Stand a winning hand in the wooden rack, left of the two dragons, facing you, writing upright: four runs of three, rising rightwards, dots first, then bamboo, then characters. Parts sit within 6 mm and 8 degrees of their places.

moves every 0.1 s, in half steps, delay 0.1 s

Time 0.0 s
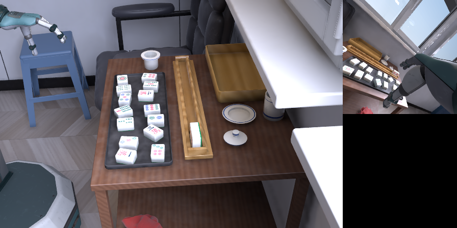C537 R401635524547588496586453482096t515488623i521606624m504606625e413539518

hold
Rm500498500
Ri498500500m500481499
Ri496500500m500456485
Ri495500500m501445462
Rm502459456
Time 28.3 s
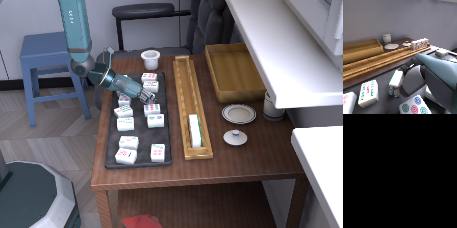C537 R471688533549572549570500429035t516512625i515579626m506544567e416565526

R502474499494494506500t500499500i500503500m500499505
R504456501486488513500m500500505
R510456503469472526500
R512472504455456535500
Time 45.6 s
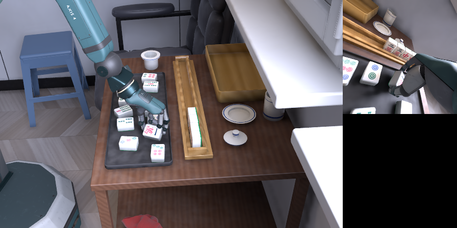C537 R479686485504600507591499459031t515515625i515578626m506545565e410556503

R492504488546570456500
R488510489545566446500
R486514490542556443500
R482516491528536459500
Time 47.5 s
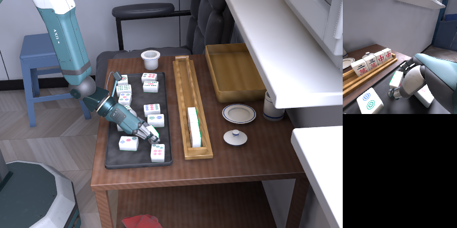C537 R477686482560574530545500410041t515509624i515585626m506544570e410565499

R513472500468456549500
R515486501459442552500
R515492499455432547500
R513494502450424540500
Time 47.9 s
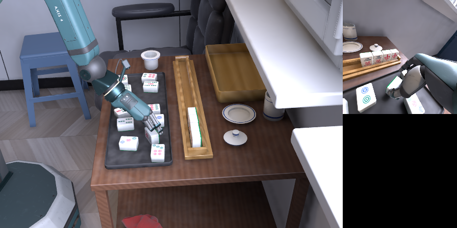C537 R478681482528593524568499427040t515509624i515585626m506544574e409553500

R512496504447420531500
R508500506444420521500
R505502507441420514500m500500501
R500502506439422506500
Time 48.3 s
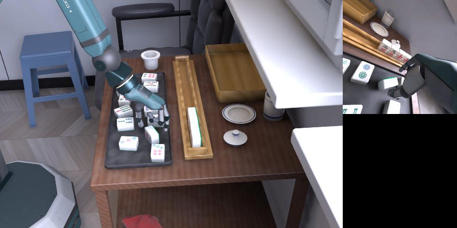C537 R479680481500600493597499475040t515509624i515585626m506544574e409552503

R496504508434426498500
R494506506428432487500
R492508507430442480500
R495504504452464485500
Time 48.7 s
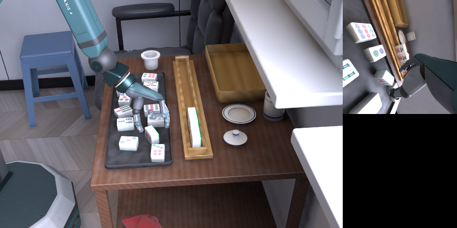C537 R479681481516586451596499528040t515509624i515585626m506544575e410553506

hold
hold
hold
hold
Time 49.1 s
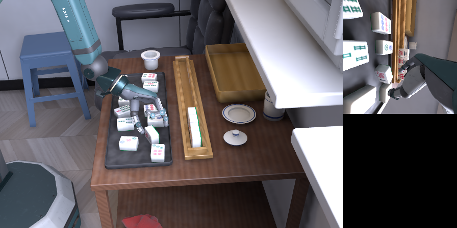C537 R479681481530572438590500543040t515509624i515585626m506544575e411556506

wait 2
R500520500497498499500t500511500i500491499
R497538499
R497546499496498499500i500490500
R498540501495498498500t500502500i500497500m500500499
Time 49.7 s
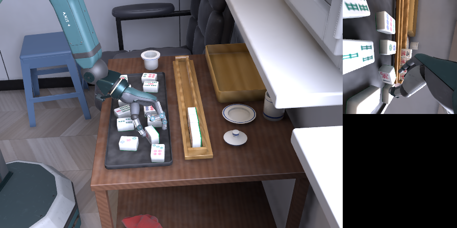C537 R479684481531572437590500544029t515517624i515578625m506544575e412560506

R498526501t500501500i500497500
Rt500501500i500497500
Rt501504499i501494499m500500497
Rt500502500i500498500m500500501
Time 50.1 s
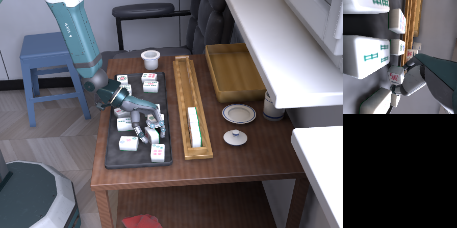C537 R479690480532570436589500545023t515520624i515573625m506544574e412566506

Rt500500501i500501500
Rt500499500m500500502
Rt500505500i500496500
Rt500506500i500496500
Rt500505500i500496500
